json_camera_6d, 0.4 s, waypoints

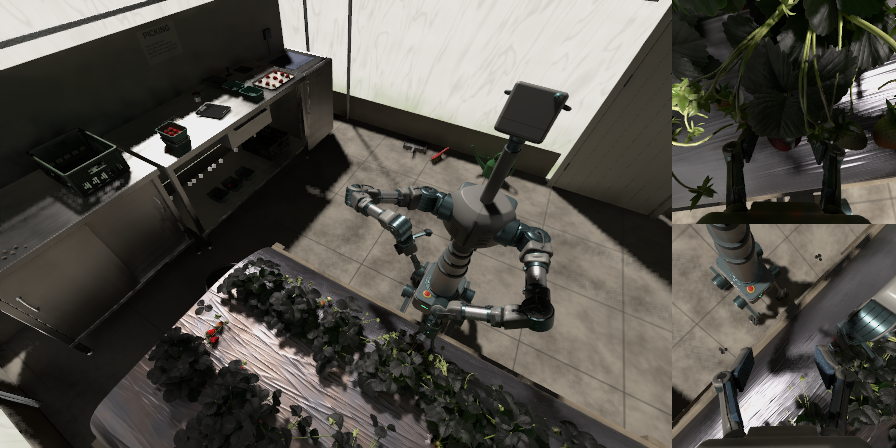R 315 149 1245, 38 64 67, 28 61 -74, 76. L 354 522 1280, -25 88 41, -72 -46 53, 63. Base. Camera 1360, -1 -65 -76
{"right": {"position": [0.315, 0.149, 1.245], "rotation": [0.883, -0.466, -0.053, 0.277, 0.609, -0.743], "gripper": 0.076}, "left": {"position": [0.354, 0.522, 1.280], "rotation": [-0.651, 0.164, -0.741, -0.716, -0.455, 0.529], "gripper": 0.063}, "base": [0.000, 0.000, 0.000]}

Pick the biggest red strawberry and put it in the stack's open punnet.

{"right": {"position": [0.314, 0.149, 1.246], "rotation": [0.883, -0.466, -0.053, 0.277, 0.609, -0.743], "gripper": 0.076}, "left": {"position": [0.354, 0.522, 1.279], "rotation": [-0.651, 0.164, -0.741, -0.716, -0.455, 0.529], "gripper": 0.044}, "base": [0.000, 0.000, 0.000]}
